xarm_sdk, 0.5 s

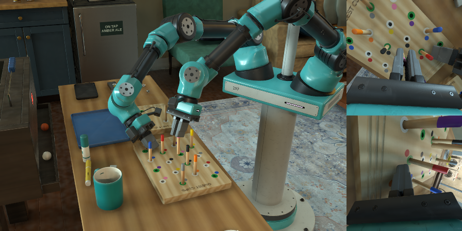R 794 -116 35, 0 77 -64, 0 64 77, 0. L 783 -16 119, 43 0 -90, 0 -100 0, 8. Camera 1605 619 709, -70 -56 -45, -62 78 0
right.set_servo_cartesian([793.8, -116.3, 34.6, 129.6, -0.1, 179.9])
right.set_gripper_position(0)
left.set_servo_cartesian([783.3, -16.4, 119.0, -179.8, -25.2, -0.2])
left.set_gripper_position(75)

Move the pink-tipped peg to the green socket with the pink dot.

right.set_servo_cartesian([793.8, -116.5, 28.7, 130.1, 0.0, 179.9])
right.set_gripper_position(1)
left.set_servo_cartesian([760.5, -24.1, 104.2, -179.9, -25.0, -0.1])
left.set_gripper_position(0)
